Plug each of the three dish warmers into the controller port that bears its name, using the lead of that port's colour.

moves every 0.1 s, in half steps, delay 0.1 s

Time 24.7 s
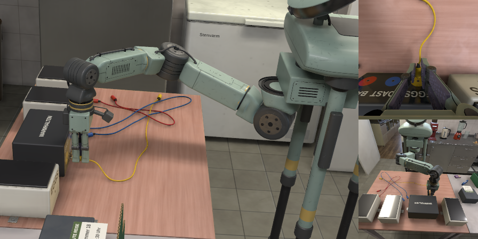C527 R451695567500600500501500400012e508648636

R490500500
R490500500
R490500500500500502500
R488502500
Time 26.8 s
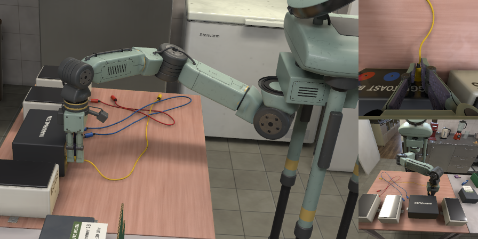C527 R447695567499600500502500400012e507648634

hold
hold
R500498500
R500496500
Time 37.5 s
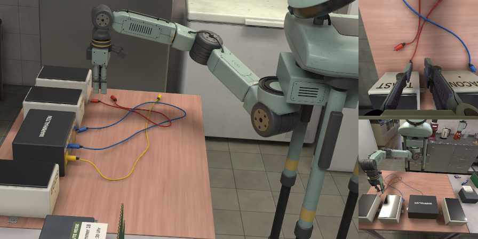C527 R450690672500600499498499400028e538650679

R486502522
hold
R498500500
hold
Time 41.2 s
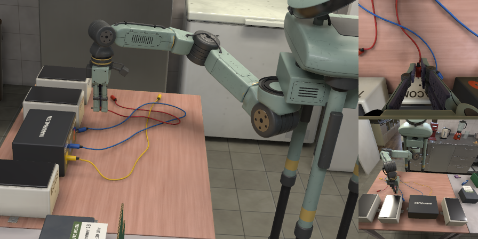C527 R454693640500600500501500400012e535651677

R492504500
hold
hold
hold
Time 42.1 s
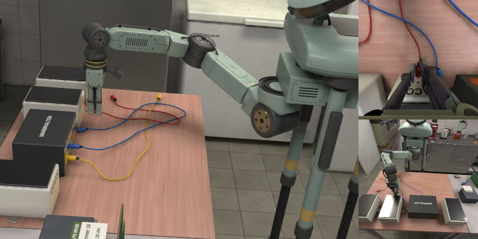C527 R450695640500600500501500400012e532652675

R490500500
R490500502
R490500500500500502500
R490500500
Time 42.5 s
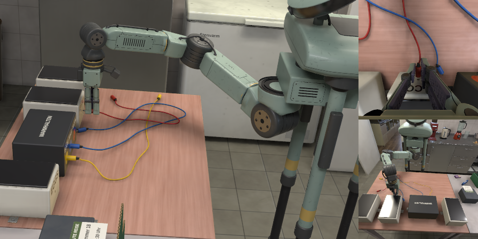C527 R448695640500600500501500400012e530652673

R488500500500500502500
R488500500e496494494
R484500500500502504500
R482500500500502506500
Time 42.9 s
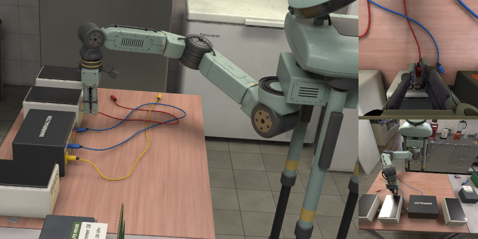C527 R447695640501600500502500400012e529652672

R480500500
R478500502500500508500
R476500502
hold
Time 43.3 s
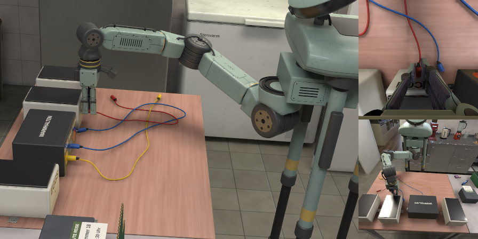C527 R446695640500600500501500400012e528652671

hold
R492500500500502504500
R502500500500502502500
R506500500
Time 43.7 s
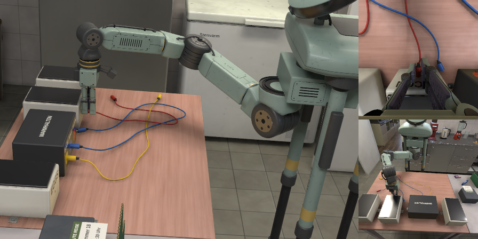C527 R446695640500600500501500400012e528652671

R504500500500500500500
hold
hold
R502500500500500498516
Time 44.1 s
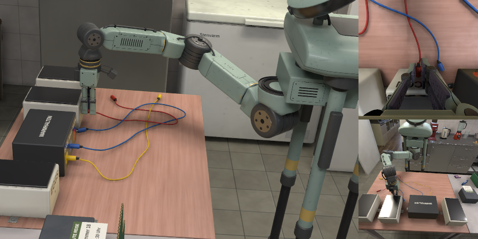C527 R446695640499600500501500400012e529652672

hold
R502498500
hold
R500496500
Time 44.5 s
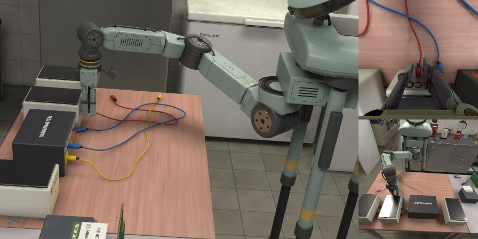C527 R446695640500600500501500400028e529652672

R502494500
R510484500
R522474504500504500500
R532470523500516500500e532478521
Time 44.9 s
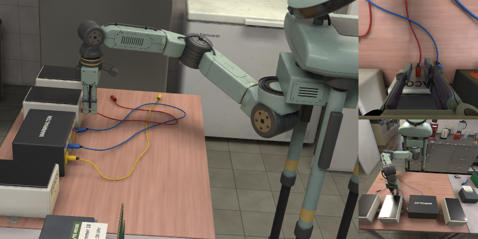C527 R447693640500600500501500400028e529651672

R537472547500532500500e542476529
R535486577500550500500e549486535
R530500599500566500500e551494537
R528508612500576498500e551500535
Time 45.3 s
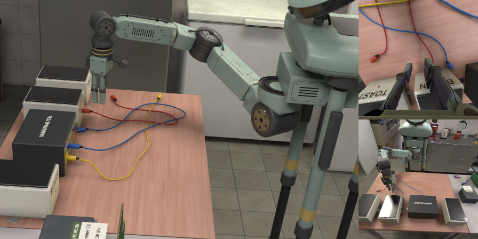C527 R455688652499600500473500404028e537647678

R526506608500576500500e546498529
R526506604500572500500e542498525
R522504590500562500500e534498519
R517504570500548500500e522498512
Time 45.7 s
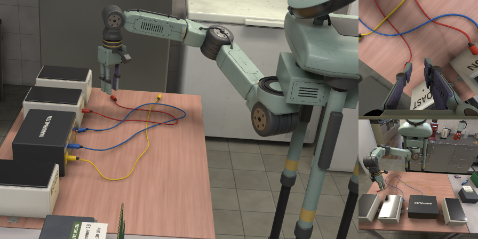C527 R460690674500600500427500431028e547647684

R511502542500530500500
R506500522502516500500
R502500506
hold
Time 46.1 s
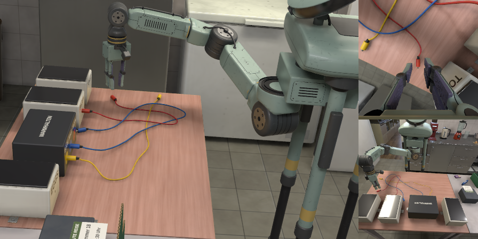C527 R462690683500600500415500447028e551647686

hold
R500516500
R500532498
R500548498
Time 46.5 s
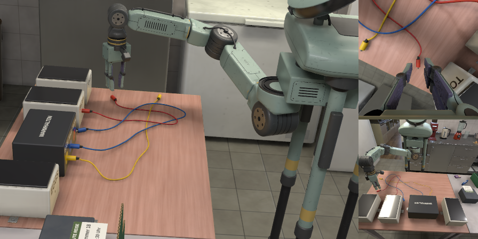C527 R462692682500600501415500447029e551647686

R500552500
R500548500
R500538500e502512506
R500520500
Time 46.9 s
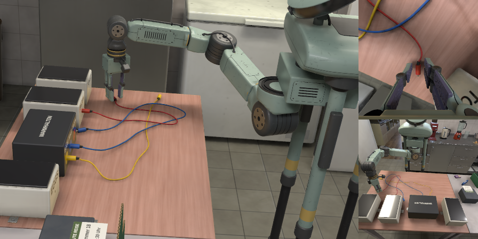C527 R462702682500600500415500447028e552653689

hold
R500500500498500500500
R500500500498500500472
hold
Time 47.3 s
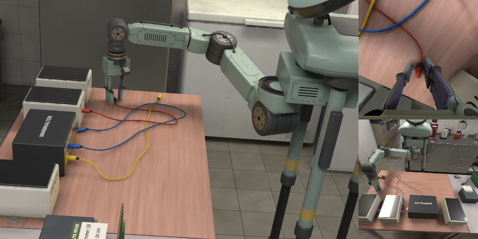C527 R462704682500600500415500447028e552653689

hold
hold
hold
hold
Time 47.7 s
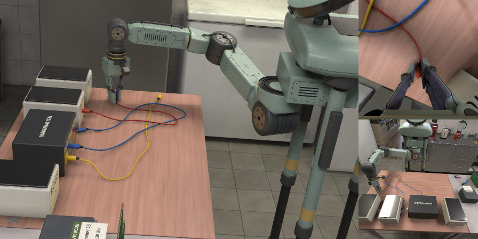C527 R462704682500600500415500447013e552653689

hold
hold
hold
hold
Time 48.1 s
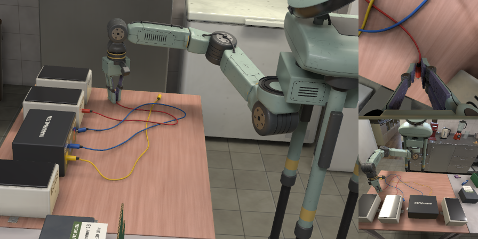C527 R462704682500600500415500447013e552653689

R500482500
R500462496500498500500
R498440476500490500500
R499432448502482498500
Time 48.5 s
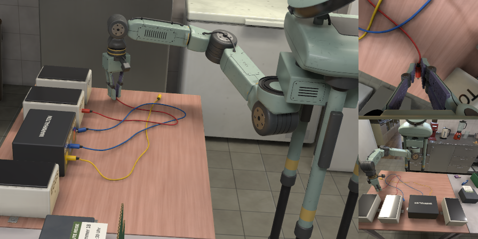C527 R462699682500600500416499446012e552652689

R498452410502470498500e482470480
R496482382500458500500e476480480
R494498368498452500500e468494479
R494500370498454500500e458500475
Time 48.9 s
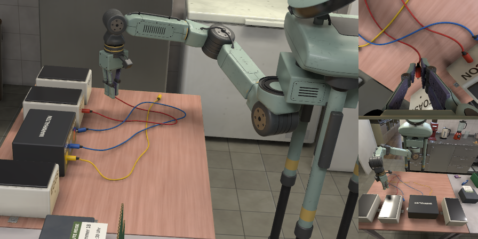C527 R461691658500600501435500424012e547646684

R494500364498452500500e454502471
R494502368500454500500e451500465
R494500370500454500500e447498459
R496500370498454500500e445500453
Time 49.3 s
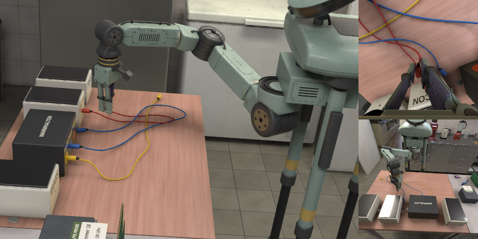C527 R460691633500600501461501408012e539646678

R496500372498454500500e445502449
R492502378498456500500e443504443
R482508404500466500500e447506445
R471518433500476500500e457512453
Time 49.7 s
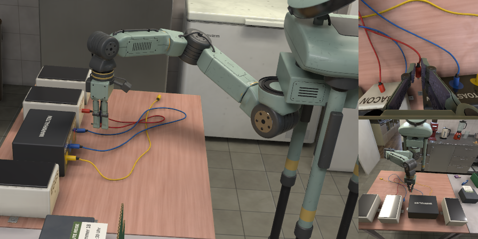C527 R459691607500600500493500400012e527646667

R467522463498486500500e469514467
R468520481
R480510496
hold
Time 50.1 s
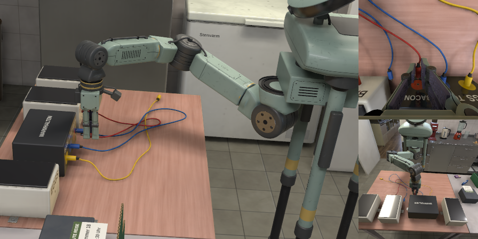C527 R453695599501600500501500400012e519649659

hold
hold
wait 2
R496502502500498500500
R492502502
